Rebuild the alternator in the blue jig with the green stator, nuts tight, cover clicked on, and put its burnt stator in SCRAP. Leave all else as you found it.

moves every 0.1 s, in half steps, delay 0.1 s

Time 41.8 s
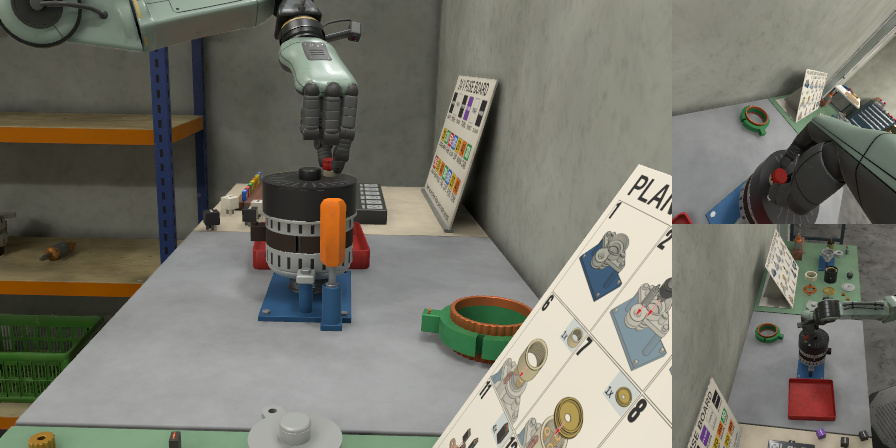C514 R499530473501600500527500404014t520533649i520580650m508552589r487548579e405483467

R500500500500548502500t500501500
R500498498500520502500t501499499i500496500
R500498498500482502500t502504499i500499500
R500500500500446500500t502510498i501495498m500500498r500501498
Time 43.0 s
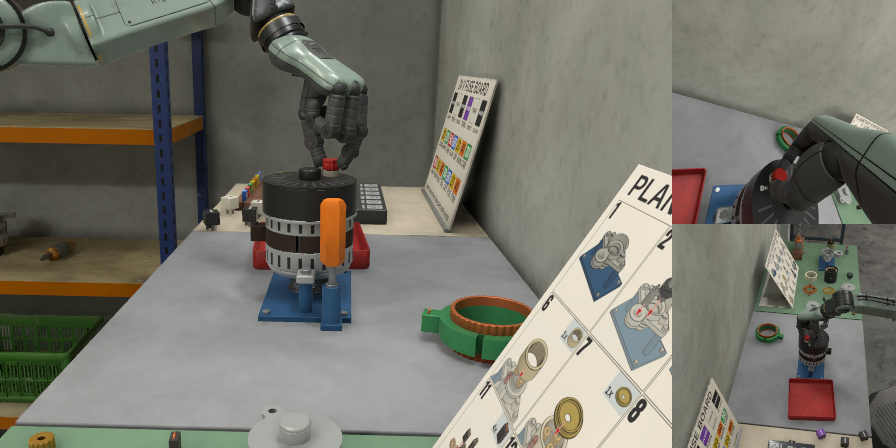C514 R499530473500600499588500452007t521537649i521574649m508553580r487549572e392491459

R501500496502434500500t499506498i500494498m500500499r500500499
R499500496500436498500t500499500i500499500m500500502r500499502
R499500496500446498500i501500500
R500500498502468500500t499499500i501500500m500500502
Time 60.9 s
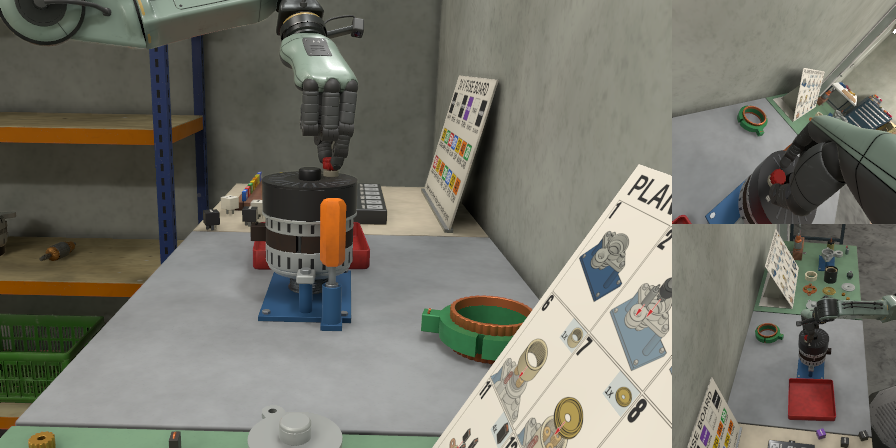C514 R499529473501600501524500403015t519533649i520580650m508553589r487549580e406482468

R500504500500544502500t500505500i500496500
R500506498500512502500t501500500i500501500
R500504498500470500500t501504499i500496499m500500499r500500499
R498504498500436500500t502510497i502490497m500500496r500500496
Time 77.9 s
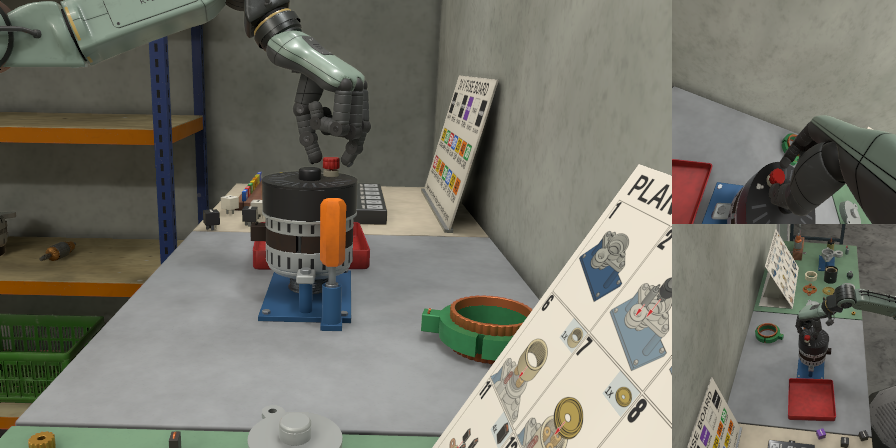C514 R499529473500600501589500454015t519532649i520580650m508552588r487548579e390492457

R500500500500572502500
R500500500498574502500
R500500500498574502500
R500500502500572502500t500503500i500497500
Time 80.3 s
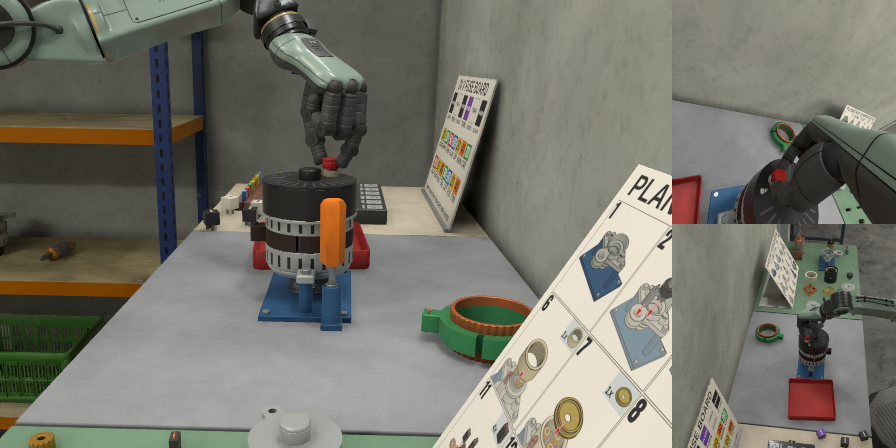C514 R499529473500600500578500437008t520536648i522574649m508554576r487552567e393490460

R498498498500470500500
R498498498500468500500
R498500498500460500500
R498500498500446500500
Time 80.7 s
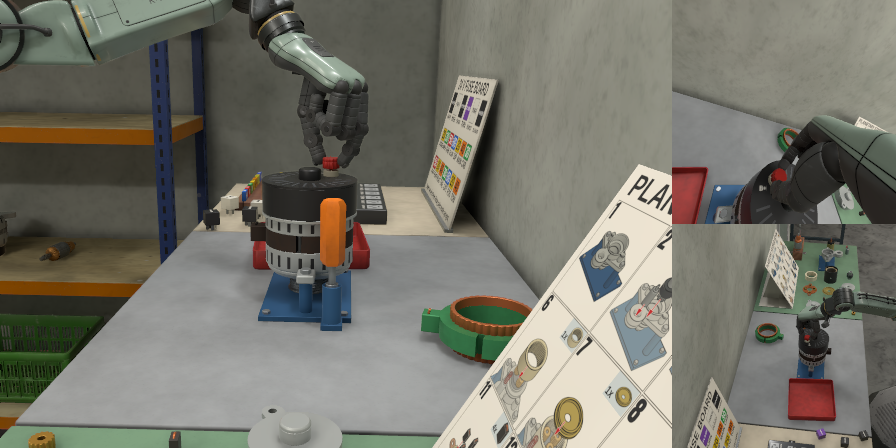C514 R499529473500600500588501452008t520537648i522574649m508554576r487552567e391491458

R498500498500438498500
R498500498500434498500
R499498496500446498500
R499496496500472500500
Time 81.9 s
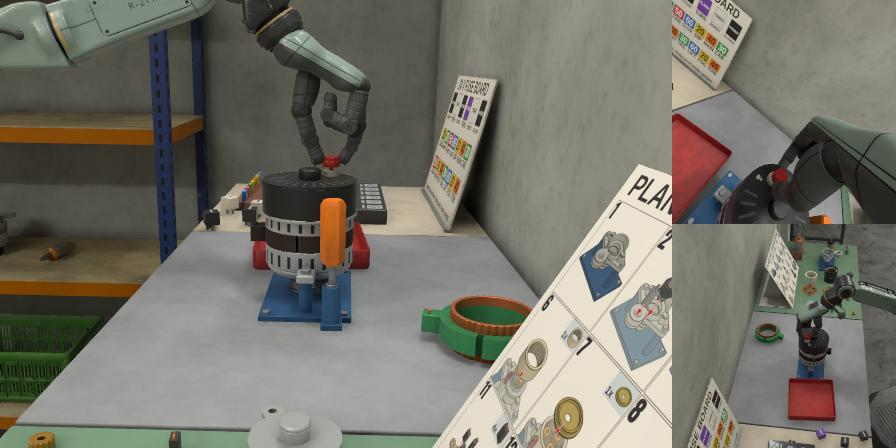C514 R499529473500600500600500506008t518537648i522574649m508554576r487552567e387493452

R498492500t503510498i501491498
Rt502508498i501492498
R500498500
Rt501507498i501493498
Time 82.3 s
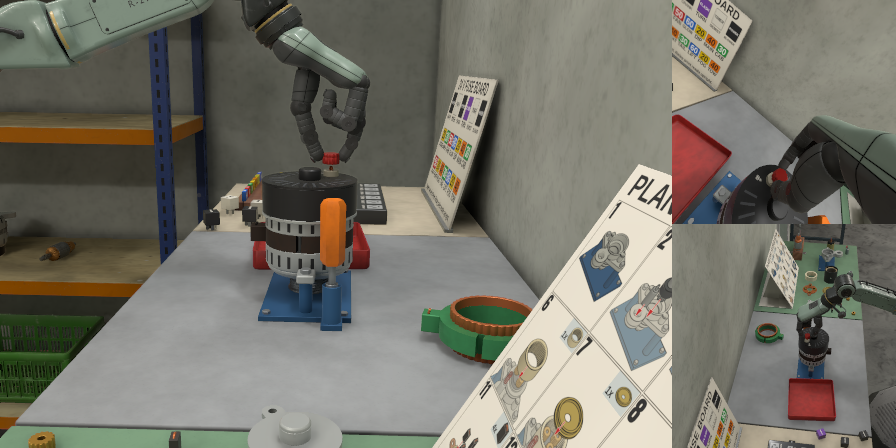C514 R499528473500600500600500506008t519537648i521575650m508554576r487552567e387493452

Rt501506499
R498500500
R489496494
R476492487
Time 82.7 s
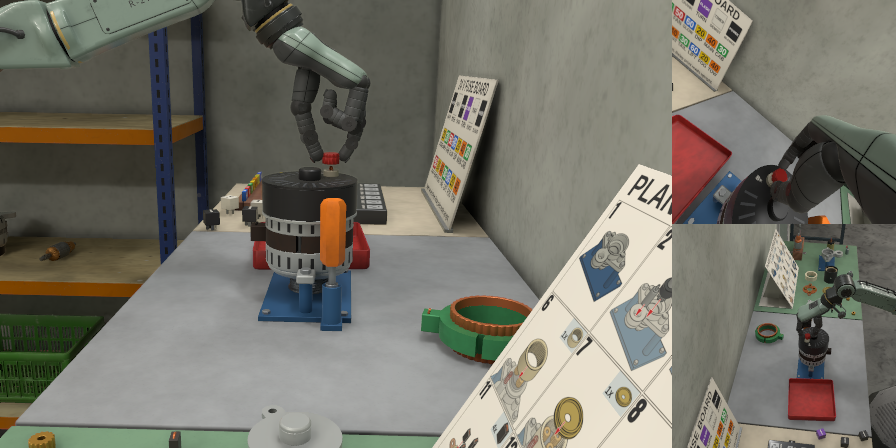C514 R499528473500600500600500506009t519536648i521575650m508554576r487552567e387493452

R452488474500502500500i500494498
R426488461
R409490454500502500500
R404492451500504500500
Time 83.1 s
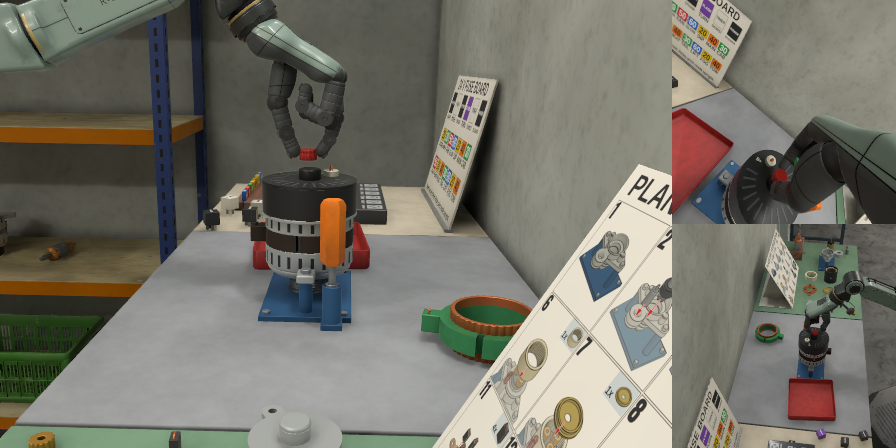C514 R489526468500600500600500505009t519536649i521575649m508554576r487552567e378496450

R404496451
R407504452500502502500
R420526458500504502500
R439550468500504502500
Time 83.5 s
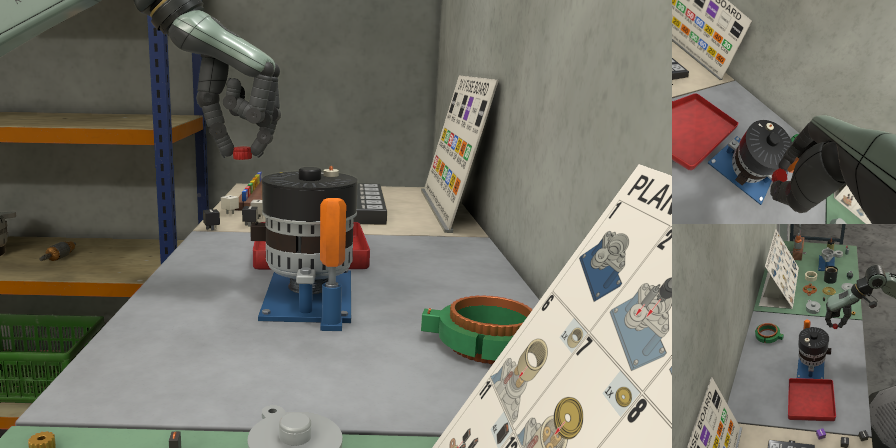C514 R468525457501600500600499503009t519536649i521575649m508554576r487552567e357498447

R465578483
R487600493500502502500
R498610498500504500500
R500608500500504500500
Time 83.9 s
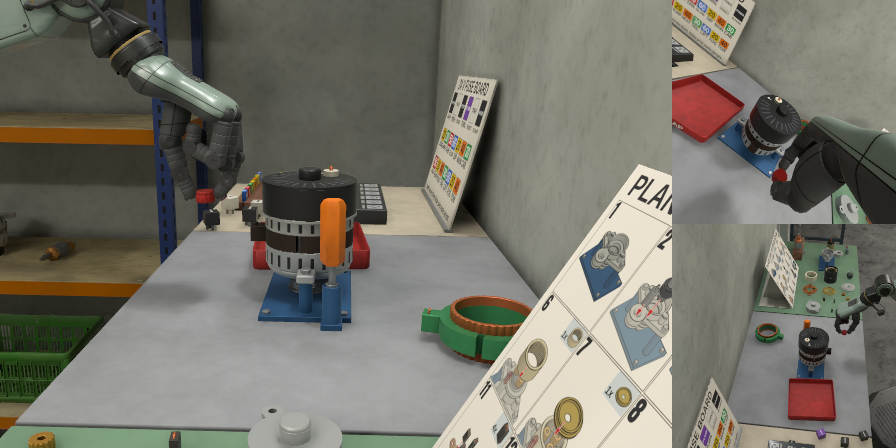C514 R459540452500600500600500501009t519536649i521575649m508554576r487552567e345498446

R500602502
R500594500498504498500
R500576500
R500556500
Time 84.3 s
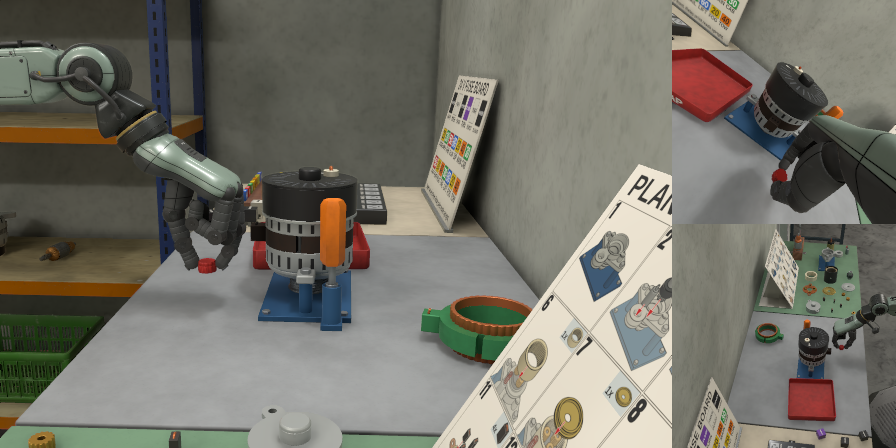C514 R459563452499600500600501498009t519536649i521575649m508554576r487552567e344498446

R502536500
R502522500
R500516500
R498514500
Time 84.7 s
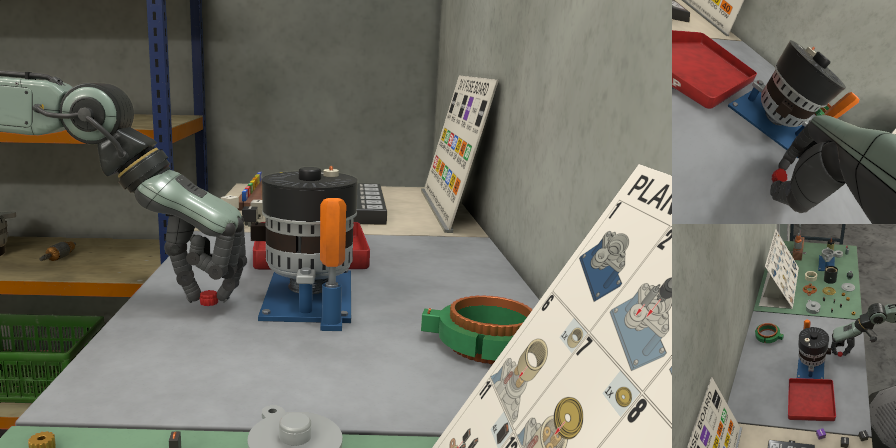C514 R459572452500600500600500498009t519536649i521575649m508554576r487552567e345498446

R500508500
hold
hold
hold
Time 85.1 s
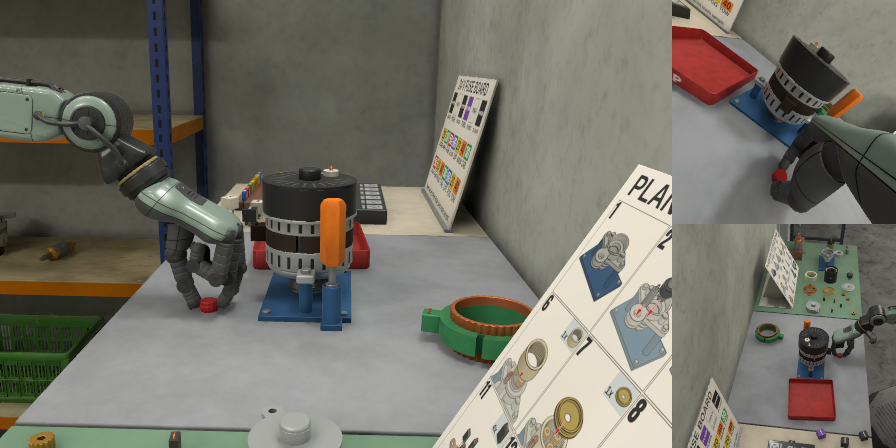C514 R459574452500600500600500498009t519536649i521575649m508554576r487552567e345498446

Rt500503499i500497499
Rt500501500i500499500
Rt500499500i500501500
hold
Rt500499500i500501500
Rt500499500i500501500
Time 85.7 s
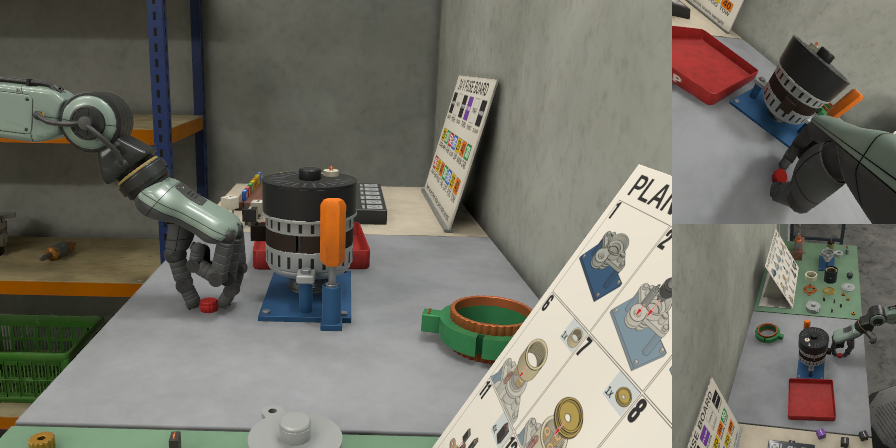C514 R459574452500600500600500498011t519535649i521576650m508554576r487552567e345498446

Rt500496500i499504500
hold
Rt501497500m500499506r500498505
Ri500501500m500498509r500496508
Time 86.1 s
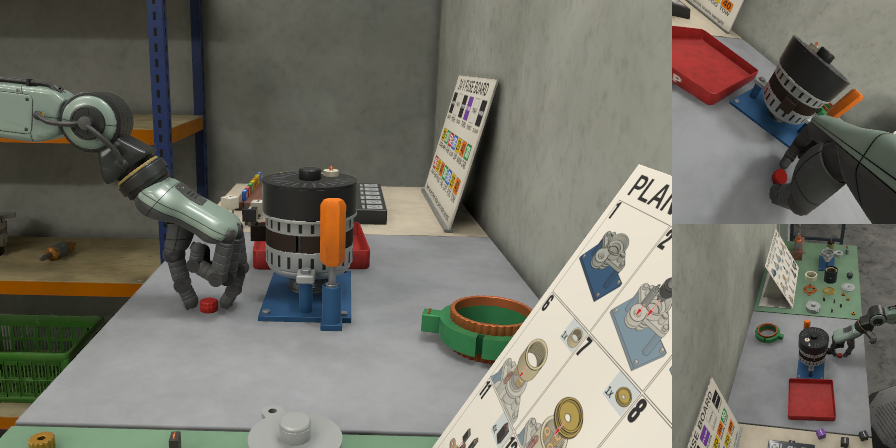C514 R459574452500600500600500498016t518532649i520580650m508554576r487552567e345498446

R500498500i500501500m500499510r500497508
R500490500r500499506
R500484500m500501504r500500504
R500482498r500500503
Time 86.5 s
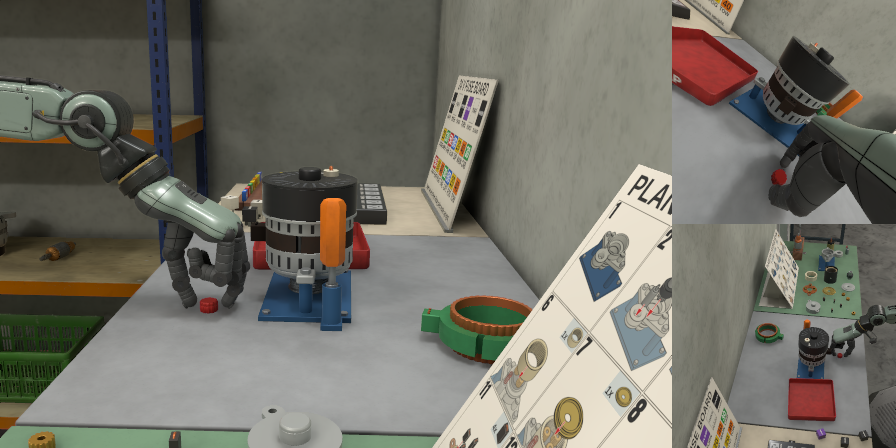C514 R459574452500600500600500498017t519531649i520582650m508552586r487548576e345498446

R502478488m500500502
R505470473
R507462463
R506462458
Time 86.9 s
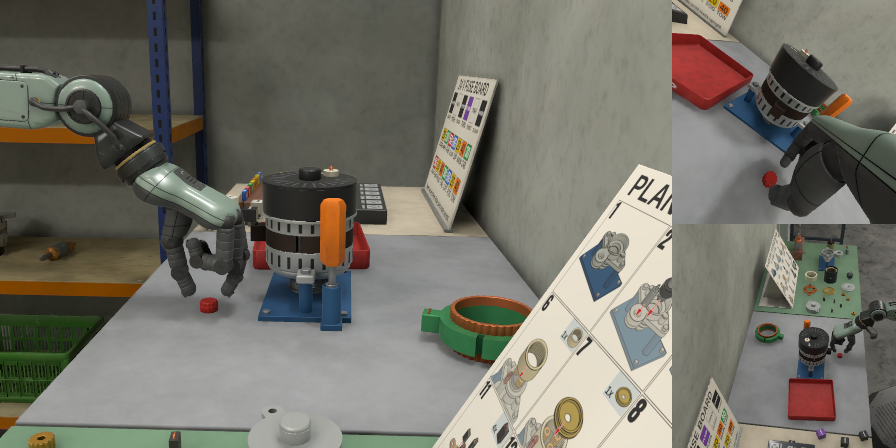C514 R460568449500600500600500498017t519531649i520582650m508552589r487548579e344498447

R505468464
R505478476
R502488488
R501496494
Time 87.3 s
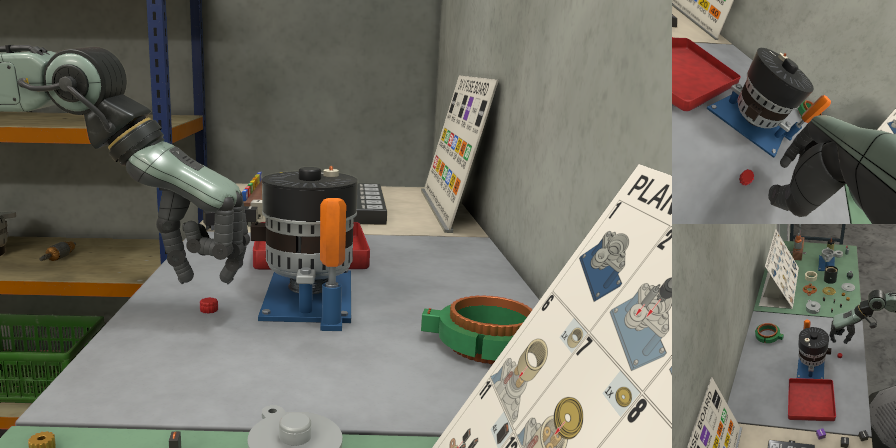C514 R461561442500600500600500498017t519531649i520582650m508552589r487548579e345498448

hold
hold
Ri500501500
Rt500493502i499511501m499502505r500500501
Rt499470501i500529498m498513523r499499513
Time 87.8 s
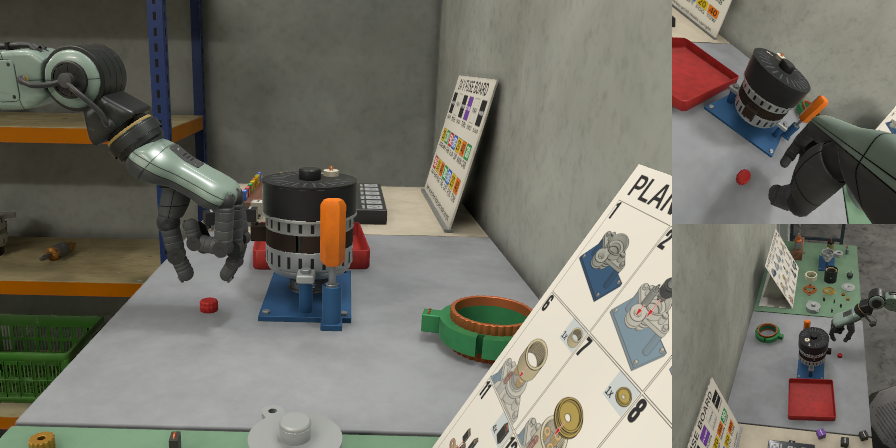C514 R461561441500600500600500498017t519531649i520582650m508552589r487548579e345498448

Rt500445491i503555487m496550544r497524544
Rt499442481i503557478m497580536r496577551
Rt500459479i506536483m499581512r498597527
Rt499480484i505518487r501571500
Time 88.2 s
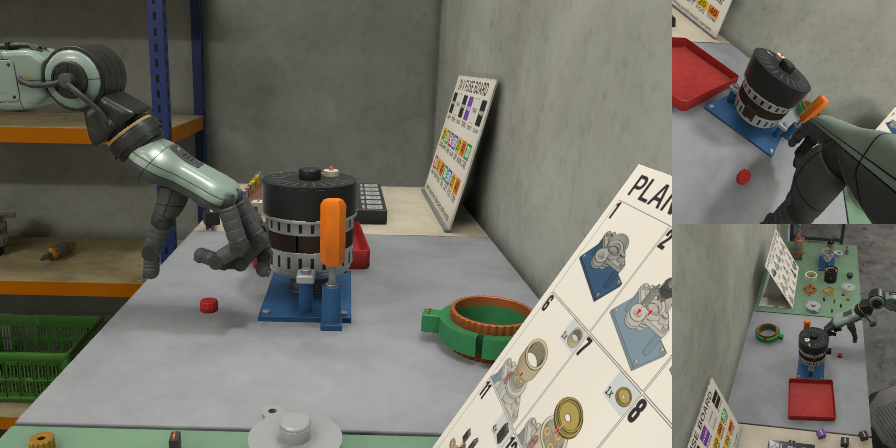C514 R461561441500600500600500498115t519477643i522637639m504600635r484576628e345498448

Rt501493492i504507494m501523492r501536487
Rt501497496m500511495r500516492
Rt501498498m500506497
R500498502t500501501i500499501m500500501r500500501
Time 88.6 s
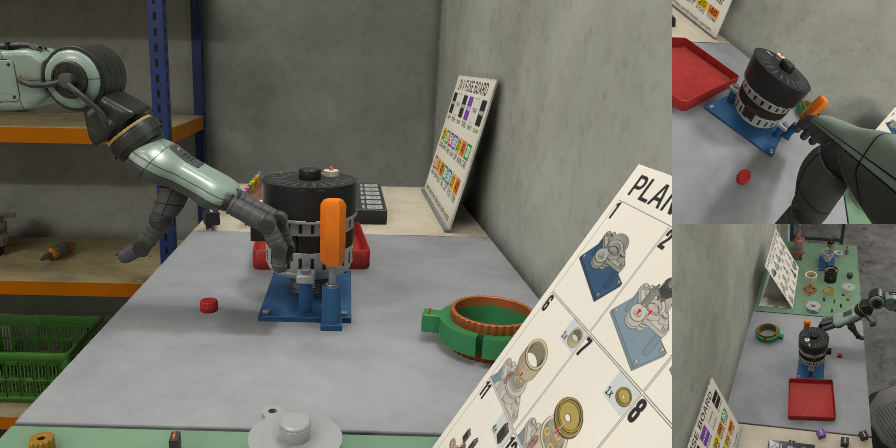C514 R461561441500600500600500498115t519457627i527655626m505653628r484653624e345498448

R502488502500504500500t500506504i500495505m500494505r500494505
R507474505500508498500t500508509i500492508m500491509r500491508
R514450513501512496500t500511509i500490509m500490509r500490509
R521428518499518496500t500511509i500490509m500489509r500490509
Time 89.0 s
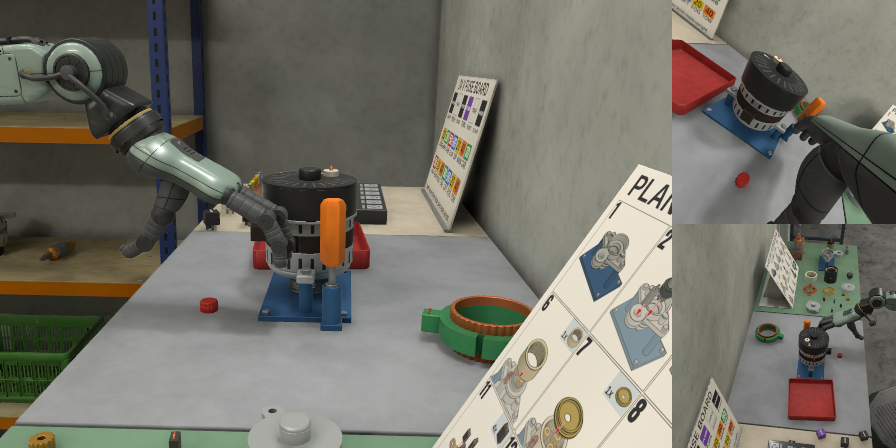C514 R462558442501600500600499495115t519462631i527650631m505650633r484650628e345498448

R526414523497522495500t500509506i500495504m500495504r500495504
R526410523497522493500t500505503i500495504m500496503r500496503
R526416523499522494500t500498500i500499501m500499500
R528428524499520496500t500496497i500497502m500498501
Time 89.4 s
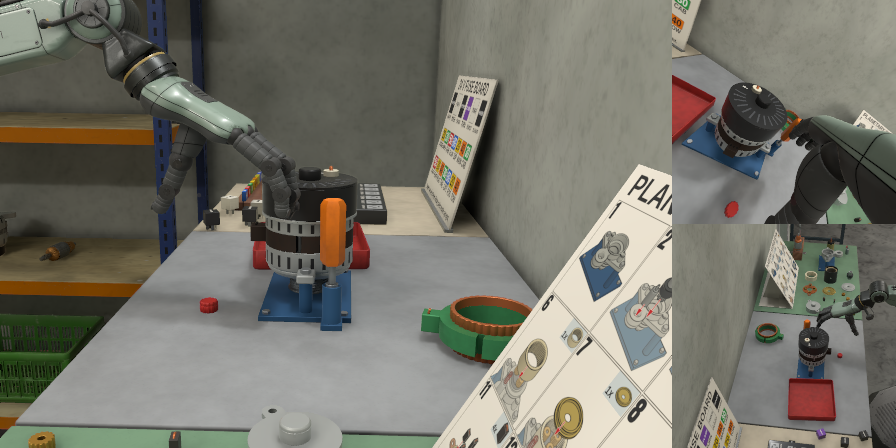C514 R467540446505600498598494479115t519474640i527641639m505640641r484641636e348498446

R538454534499520496500t500494496
R551478544499520496500t500500499
R563492555499520496500t500503502m500501500
R570498560497520493500t500504502i500498501m500499500
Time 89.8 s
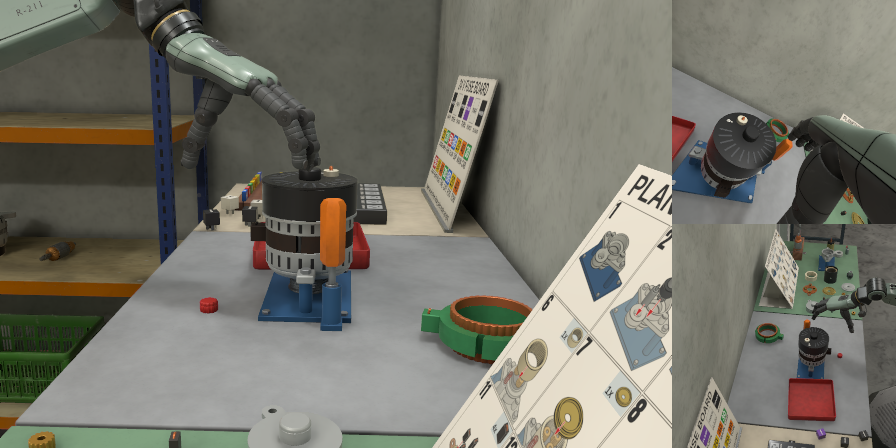C514 R475529454509600496593491464115t519469637i527638641m505638642r484640637e359498447

R562500557497518493500i500500501m500500501
R550500546499516496500
R535500531501512496500t500501501
R521500518500506498500
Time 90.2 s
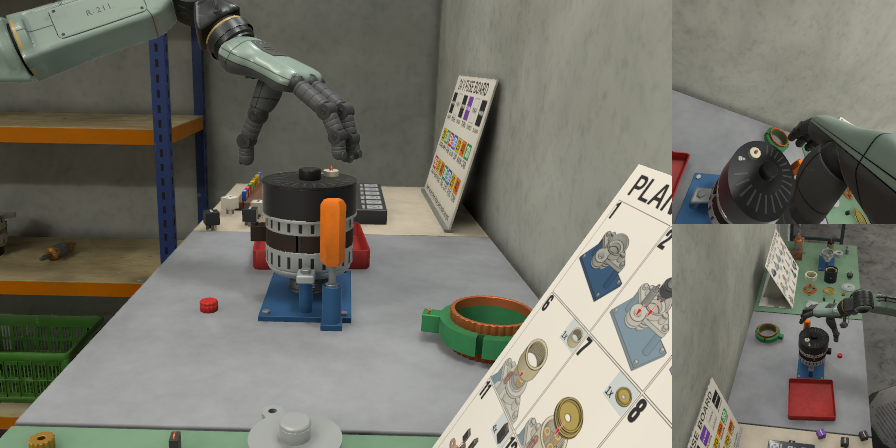C514 R489529465512599493586486451115t519474639i527638642m505639642r484640637e375496453

R509500508m500500499
R502498502500500498500
hold
hold
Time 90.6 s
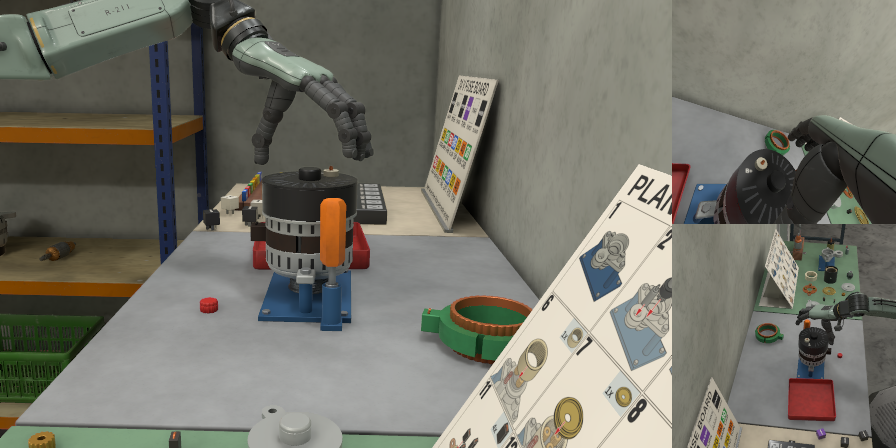C514 R492529468512599492584485448115t519474640i527638642m505639642r484640637e378495455

hold
hold
hold
R502512502
R503524505
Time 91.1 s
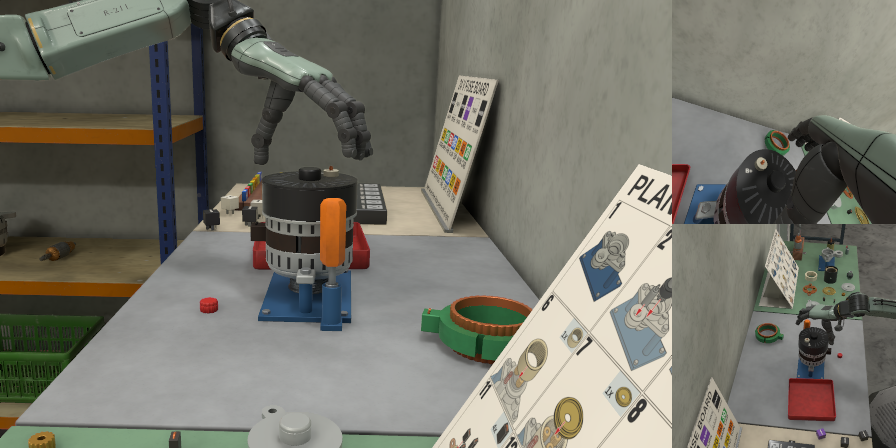C514 R492529468513599492584485448115t519474640i527638642m505639642r484640637e378495455

R505532507
R506534509
R503534505
R500530502
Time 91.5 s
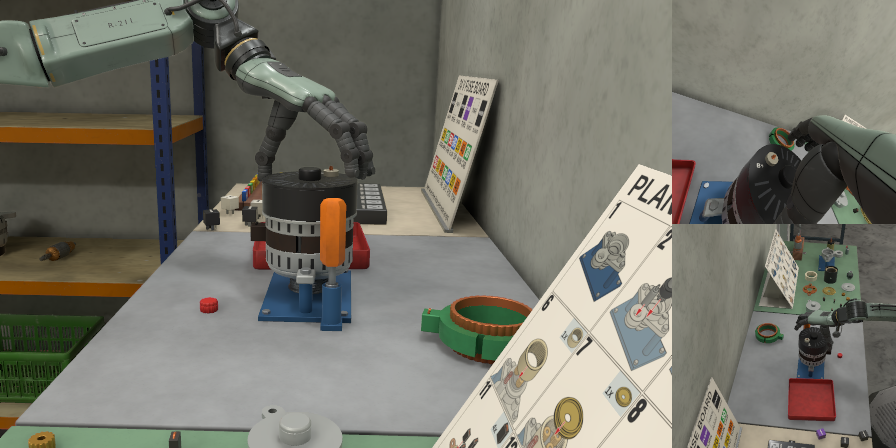C514 R493537469513599492584485448115t519474640i527638642m505639642r484640637e378495455

R498526500
R500520500
hold
R500502500
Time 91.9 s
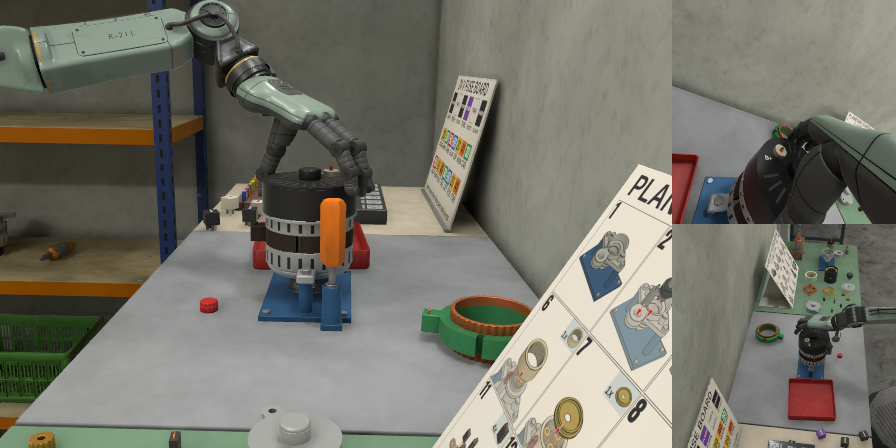C514 R493542469513599492584485448115t519474640i527638642m505639642r484640637e377496455

hold
Rt500504502i500494504m500497503r500496503
Rt500507504i500490506m500493505r500493505
Rt500510505i500488506m500490506r500490506
Rt500509505i500495502m500489505r500490505
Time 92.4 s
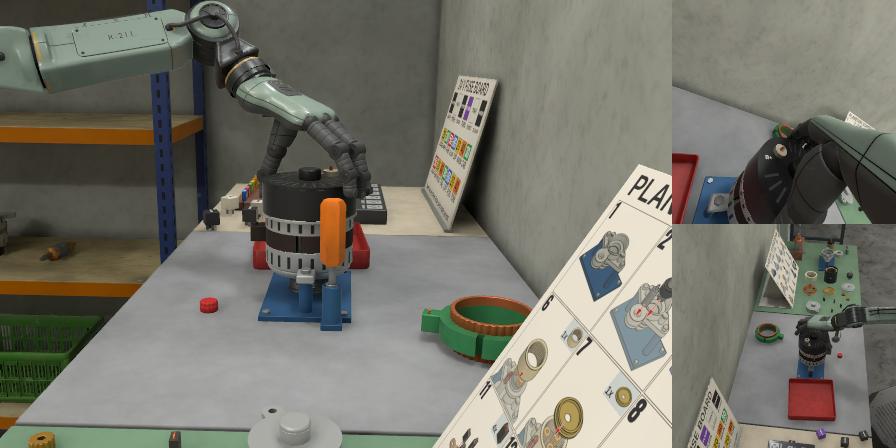C514 R493542469513599492584485448115t519477642i527634645m505636645r484636640e377496455

Rt500496498i500497501m500490504r500489503
Rt501508502i500492503m500499500r500495502
Rt501525506i499483506m500495500r500496501
Rt501540506i499475506m500491500r500495501
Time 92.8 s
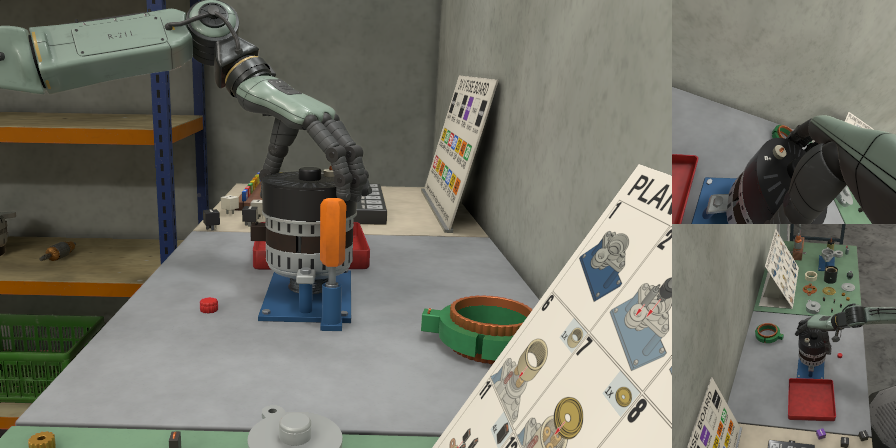C514 R493541469513599492584485448115t519479643i528631646m505629649r484625645e377496455

Rt501540504i499472506m500488501r500493501
Rm501487501r501492502
Ri498472506m501486501
Rr501491502
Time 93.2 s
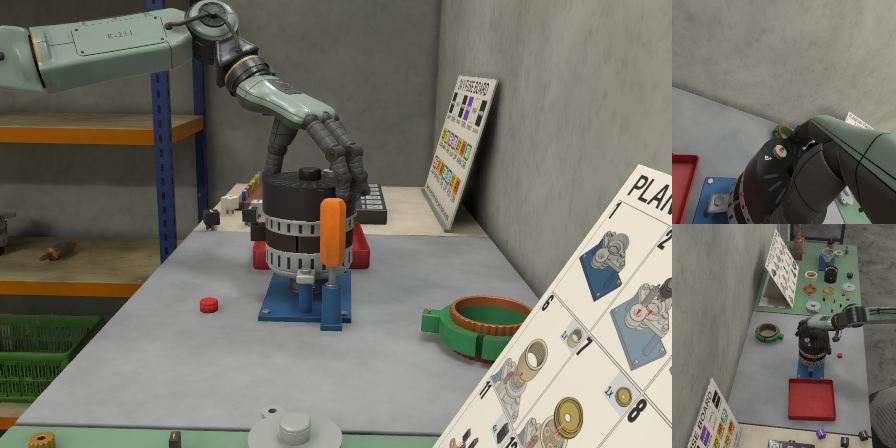C514 R493541470513599493585485449115t520487646i529630647m505629648r483625645e377496455

Rt500535503r501491502
R500502498
R502496498
R502492498
R502486498t498534503i497469507m501484502r502491502
R502480498
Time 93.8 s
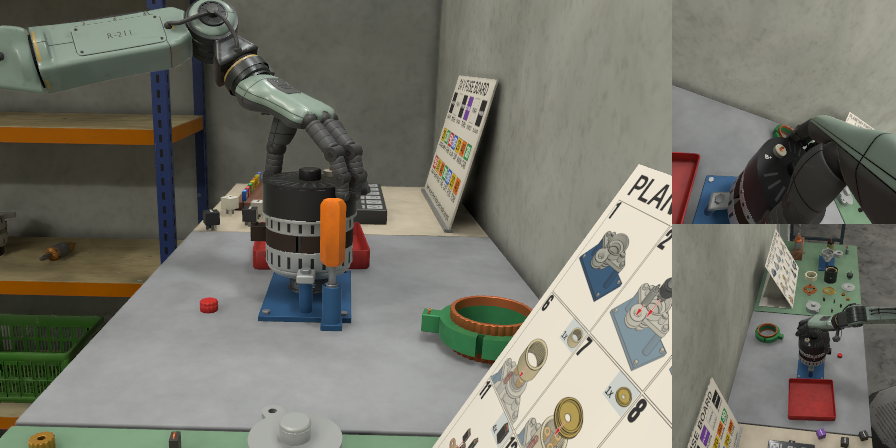C514 R492541470513599492585485449115t522489647i529632646m504631648r483627645e377496455

R502482498t496533502r502493502
R502484498
R502486500
R502488498t496532502r502491502
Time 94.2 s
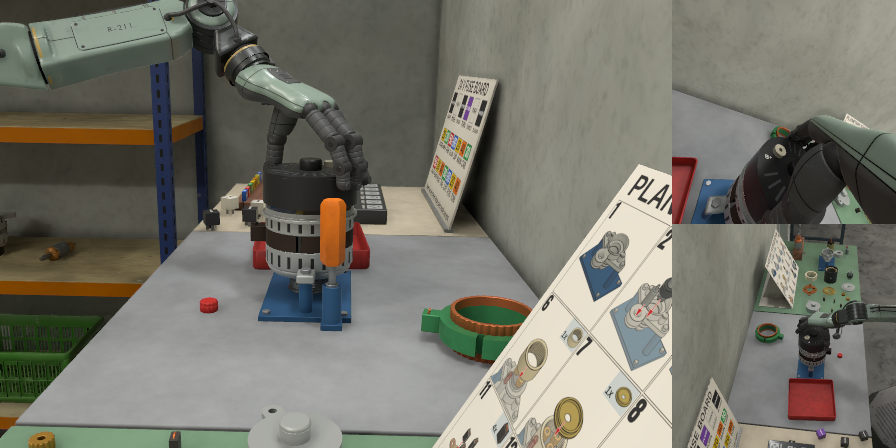C514 R493537470513599492584485449115t521489647i529633646m504631648r483628645e378496455

hold
hold
hold
R502482498
R500466498t495531502i497467507m502483502r503490502
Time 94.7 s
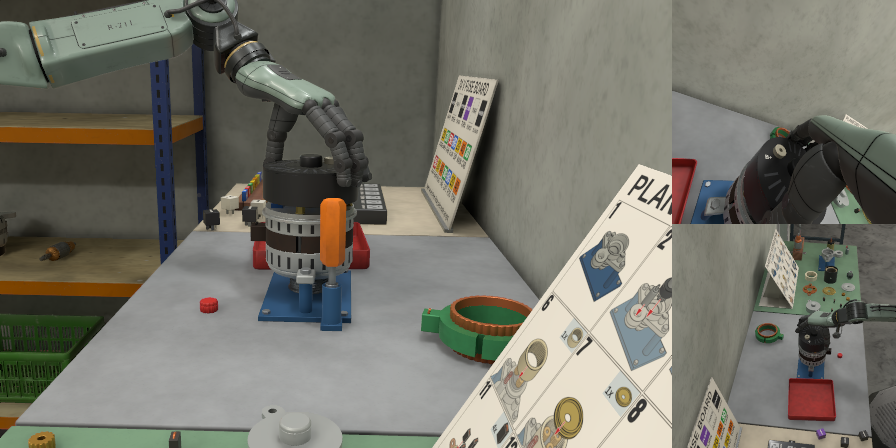C514 R493537470513599492584485449115t520489647i529632646m505631648r483628645e378495455

R500454498
R500450498
R502458490
R503470476
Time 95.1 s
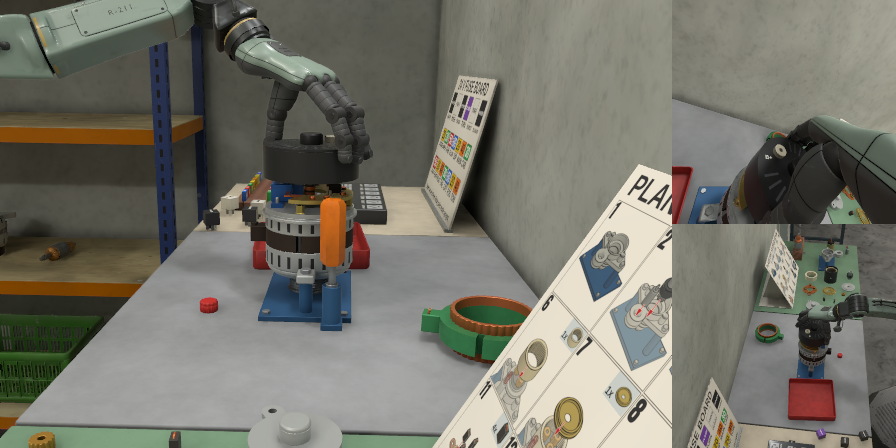C514 R493528469513599493584485448115t519489647i529632646m505632648r484628645e379495456

R502480447
R503484421
R504488403
R506490397
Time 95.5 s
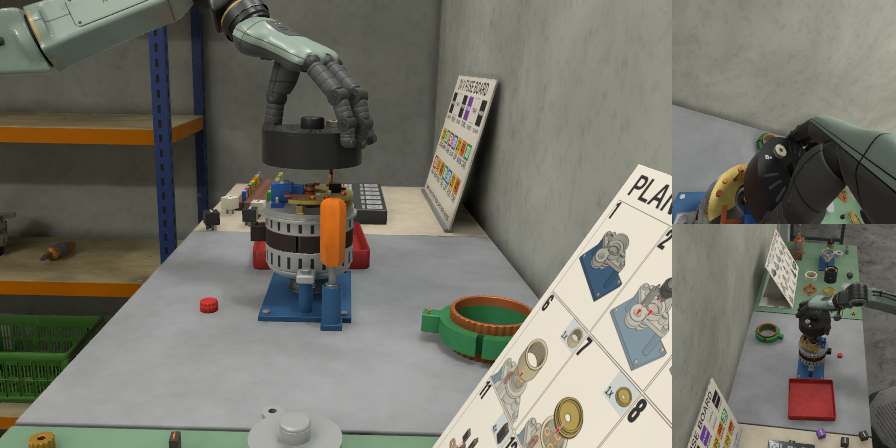C514 R493523458513599493584485448115t519489647i529632646m505632648r484628645e379495453

R508494396
R507498398
R505508399t495530502i496466507m502482502
R504520403
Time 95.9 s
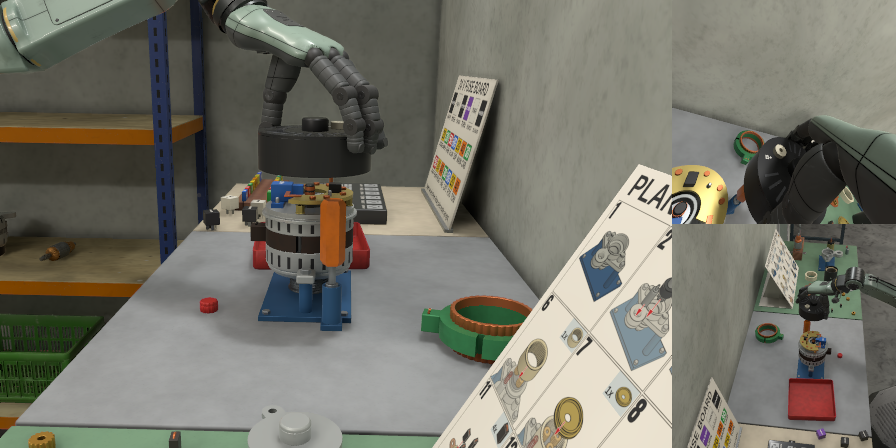C514 R495521436513599493584486448115t519489647i529632646m505632648r484628645e378496448

R504546417
R504570436
R502590460
R500600478
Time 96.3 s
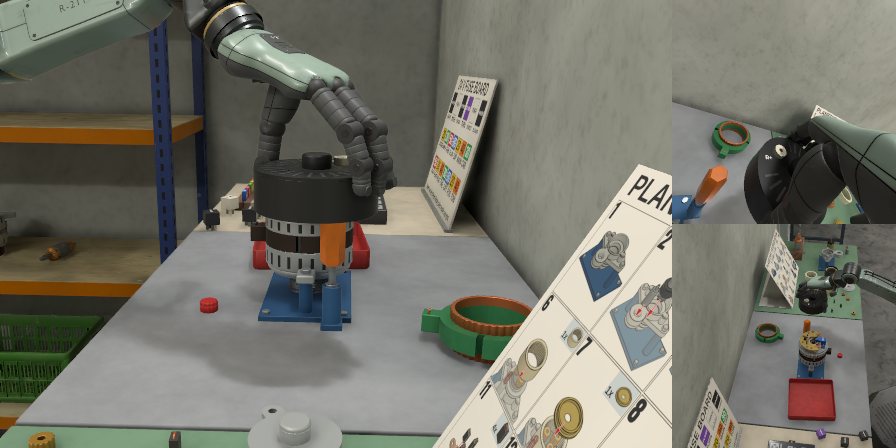C514 R496531417512599493584486448115t519489647i528632646m505631648r484628645e377496444

R499604484
R501602484
R501594484
R501584486t496529502i496465507m503482502
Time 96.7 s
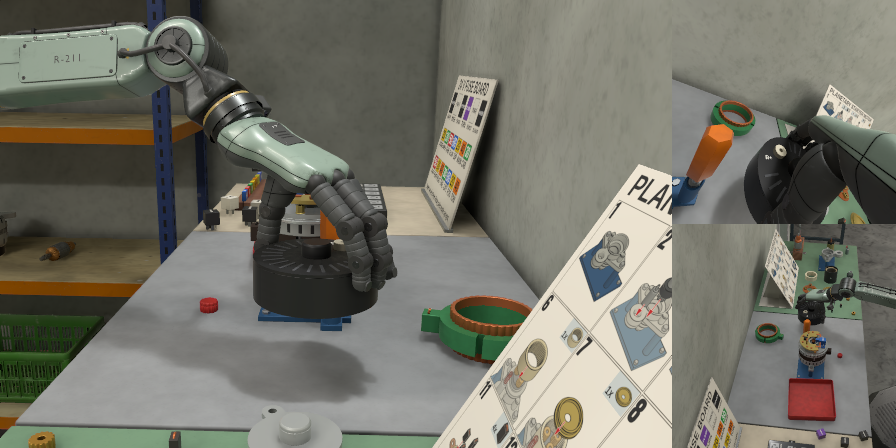C514 R496553412512599493584486448115t519489647i528632646m505631648r484628645e377496443

R500566492
R499546496
R500530498
R500520500
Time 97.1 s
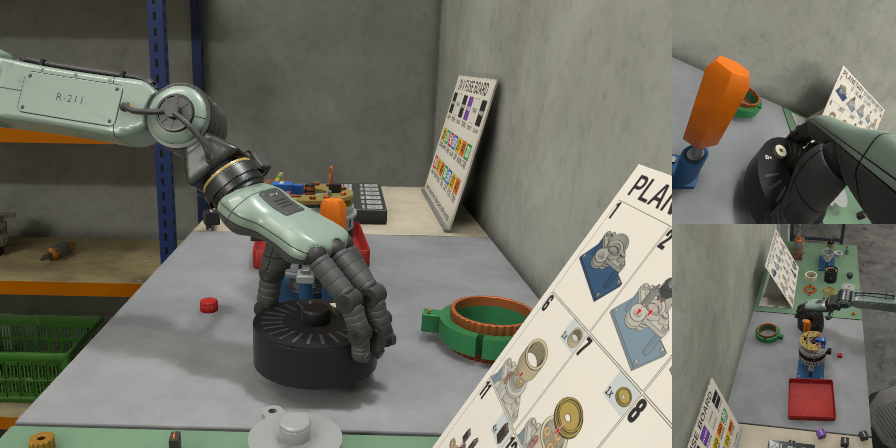C514 R496568409513599493584485448115t519489647i528632646m505631648r484628645e379495442

R500514502
R500512502
R500508502
Rt496528502r503489502
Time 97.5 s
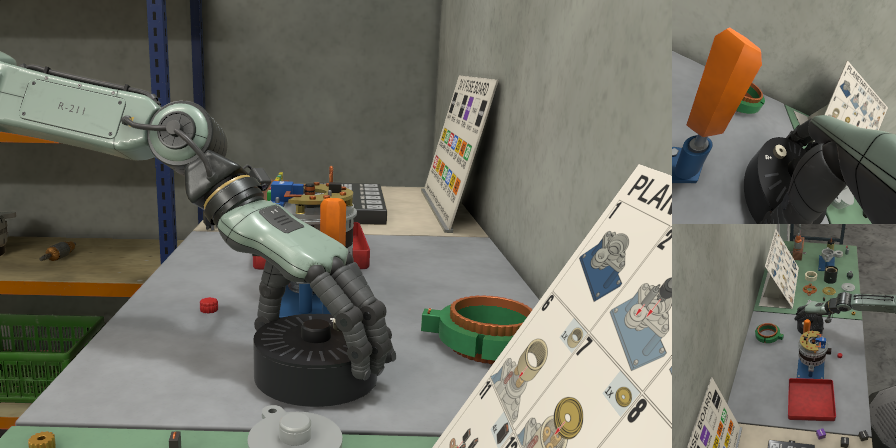C514 R496572409513599492584485448115t519489647i528632646m505631648r484628645e380495442

hold
R500500500
Rt496519503i496473507m502486502r502492502
Rt499507501i498491503m501495501r501497501
Rt500501500i500501500m500501500r500501500
Rt500501500m500501499
Rt500499500i500499500m500500499r500500499
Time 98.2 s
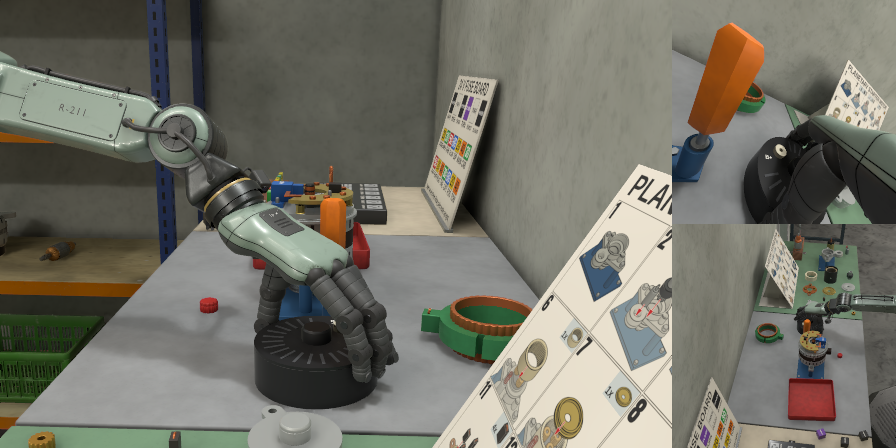C514 R496572409513599493584485448115t519488647i529636645m505633648r484629644e380495441

Ri500500499m500500499r500500499
Rt500500501i500501498m500503498r500503498
Rt500497500i499503496m500506496r500507496
Rt500492496i499502494m500508494r500509494
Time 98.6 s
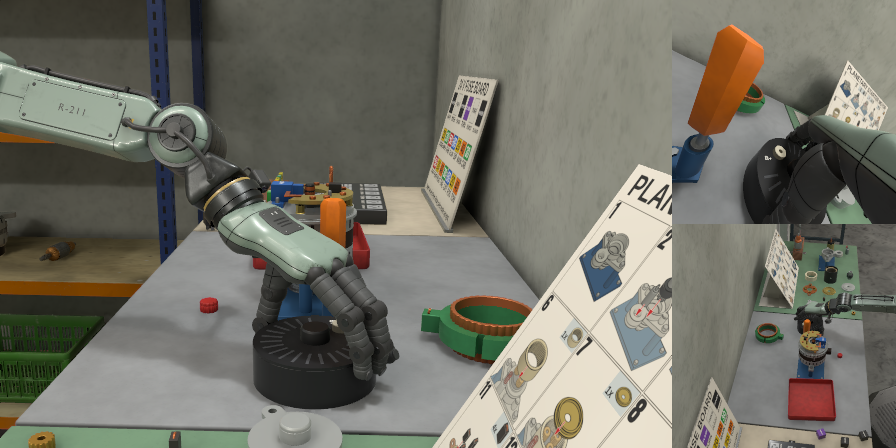C514 R496572409513599492584485448115t519481645i529636645m505635646r484631643e380495442

Rt500489493i499508489m500509492r500509494
Rt500492494i499509492m500506495r500507495
Rt500498497i500505498m500502498r500503498
Rt500502500i500499503m500499501r501500500
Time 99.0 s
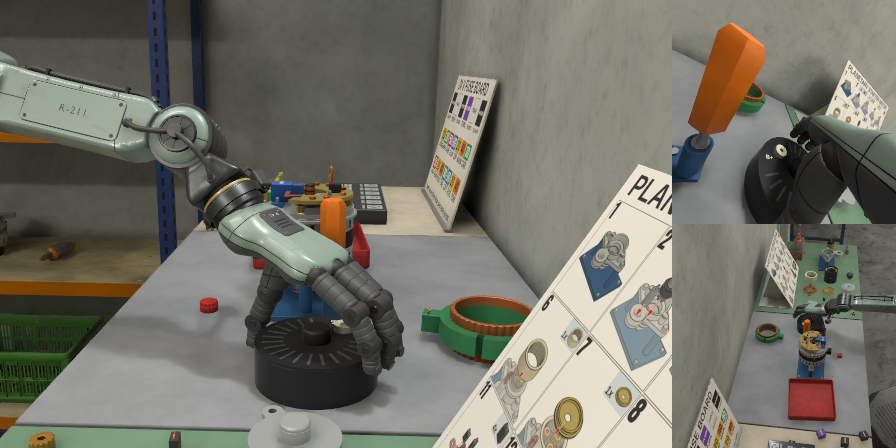C514 R496572409513599492584485448115t519472639i527644635m505644638r484642636e380495441

Ri500496504m500498502r500498501
Ri500496503m500497502r500498502
Rt501501501i500497503m500497502
Rt502500500i500497502m500497502
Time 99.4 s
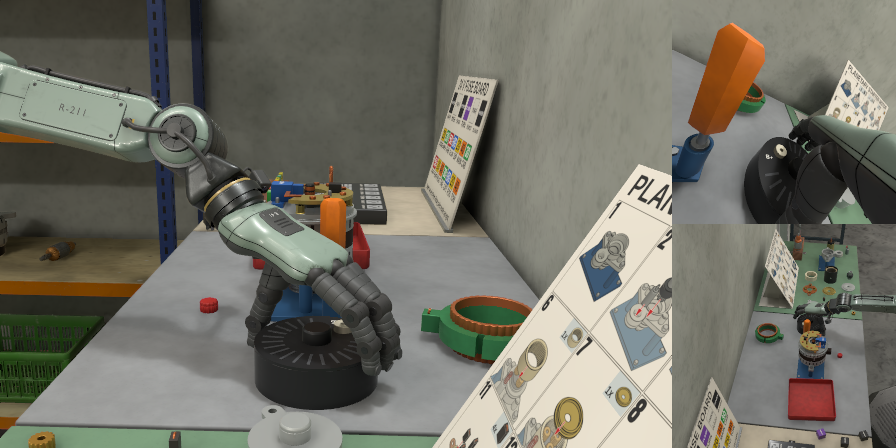C514 R496572409513599492584485448115t519474640i527640639m505642640r484640637e380495441

Rt501500500
Rt499500500
hold
R500498500
R500490500
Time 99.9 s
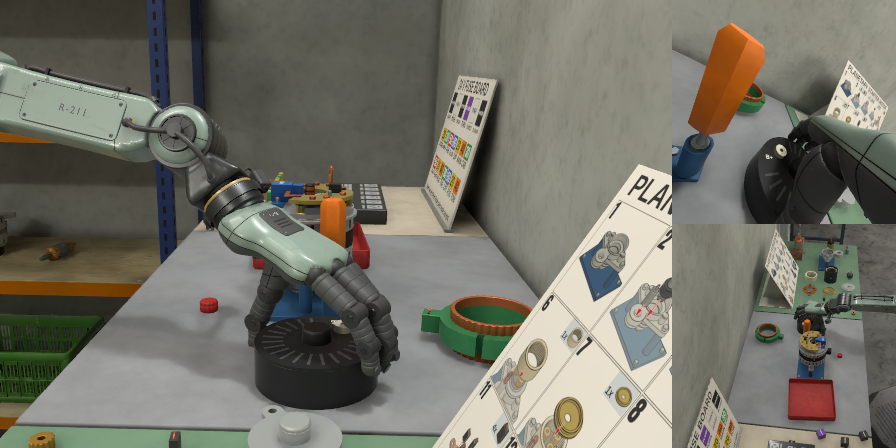C514 R496572409513599492584485448115t520474640i527638641m505639641r484640638e380495441

R500480500
R500472502
R497466504
R496462520
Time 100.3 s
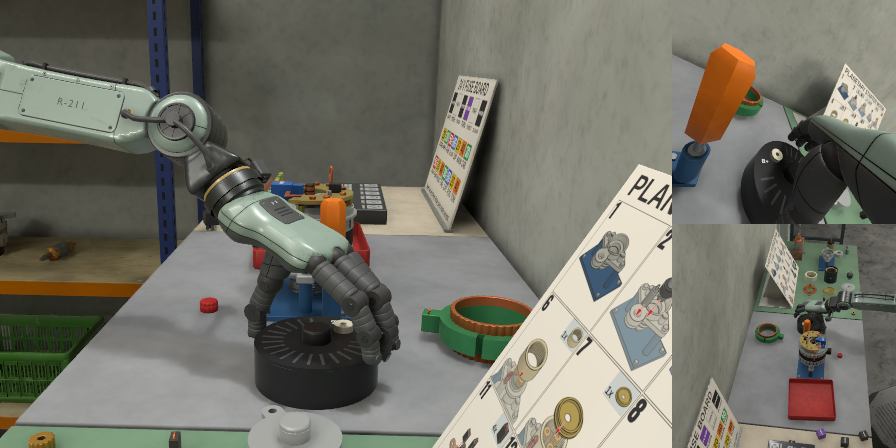C514 R496569409513599492584485448115t519474640i527638641m505639641r484640638e379495442

R495462536
R494462542
R494464540
R496474530
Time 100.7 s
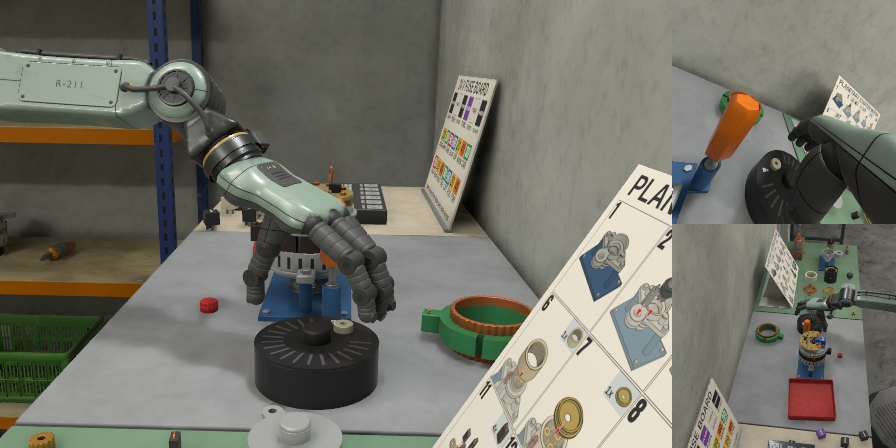C514 R495560416513599492584485448115t519474640i527638641m505639641r484640638e375496444

R499484518
R500494508
hold
R500500500
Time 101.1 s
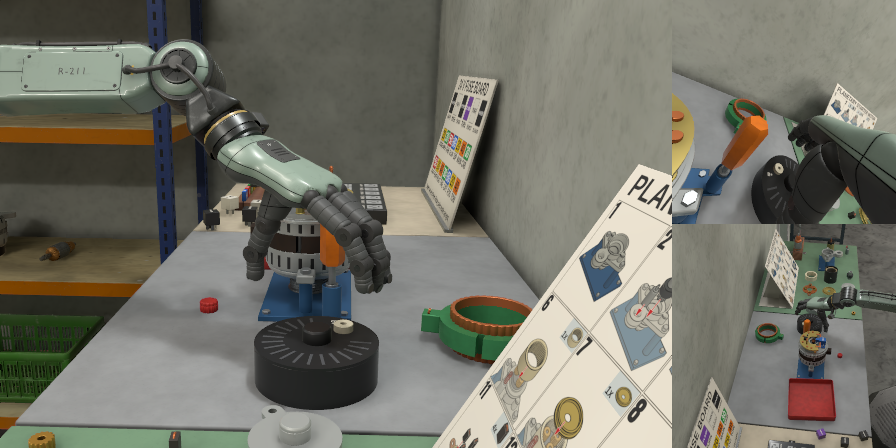C514 R495556420513599492584485448115t519474640i527638641m505639641r484640638e374497445

hold
hold
Rt500501501i499499502m500491502r500498500
Rt500505504i496495505m500464500r499477503
Rt502509506i494490506m501427476r500429489
